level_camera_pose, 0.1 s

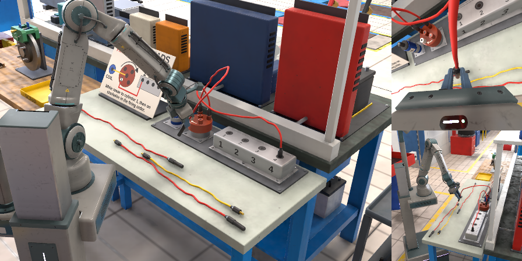R -27 785 1441, 19 89 42, 52 27 -81, 16. Base. Camera 983, 1 49 87, 100 -1 0
R493696610519589542552527419016 B500500500

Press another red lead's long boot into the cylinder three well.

R511697608528584547566519427000
